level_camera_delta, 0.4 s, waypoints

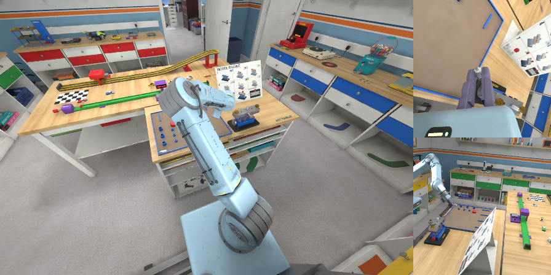R 62 519 714, -17 70 70, 31 -63 71, 11. Base. Camera 696, 0 75 66, 100 0 0

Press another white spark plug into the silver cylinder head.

R612471520506524547489 B500500500
